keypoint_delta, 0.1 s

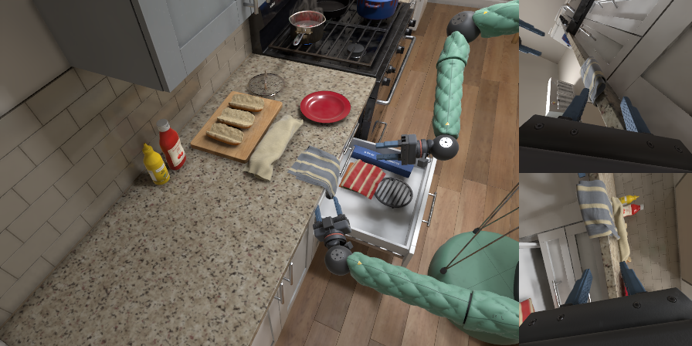R 362 918 842, -96 21 19, -20 -98 3, 50. L 151 969 658, -6 0 100, -90 42 -5, 58. Base. Camera 1366, -6 76 64, 100 8 0

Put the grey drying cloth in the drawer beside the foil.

R500500500 L502500505 B500500500
